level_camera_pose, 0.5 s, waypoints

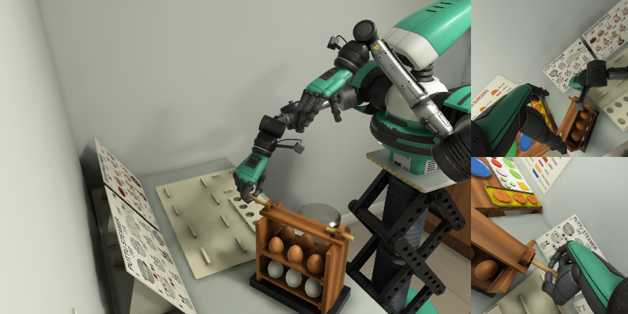R 23 570 861, -7 100 5, -63 0 -78, 1, tips 18 34 106, 19 56 108, 6 45 64, -10 42 57, -22 41 52. L 190 318 821, 0 100 0, 94 0 34, 96, tips 15 12 123, 21 -106 124, 4 -106 125, -13 -107 122, -28 -104 102. Base. Camera 829, -2 44 90, 100 4 0
R506642465493600505437500422001t500500500i500500500m500500500r500500500l500500500 L548579455500600500594500534096t500500500i500500500m500500500r500500500l500500500 B500500500

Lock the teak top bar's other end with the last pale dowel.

R507643464493600505437500422000t500503499i501496498r500499501l501500500 L547579455
